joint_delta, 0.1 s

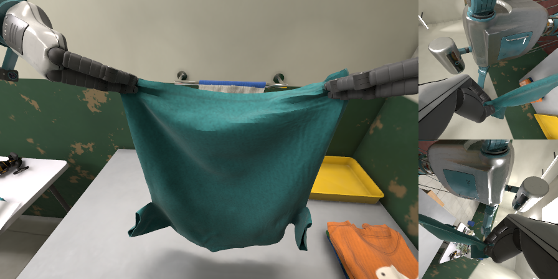R joints 137 61 -106 102 -9 68 50, 404 -142 532, 44 73 -51, -84 54 5, 0, tips 8 44 121, 17 51 124, 4 57 125. L joints 86 54 -37 102 -39 82 78, 402 158 531, 46 -73 -51, 83 55 -5, 0, tips 14 -43 122, 17 -56 126, 4 -53 124. Torso joints 331. Base. Head 6 36. Camera 147 9 623, 81 8 -58, 10 -99 0

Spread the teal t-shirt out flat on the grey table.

R501505505512506508503500t509519491i502486493m501492496 L493510510514518506498500t504480491i503520492m501505497 B500500500 E500500
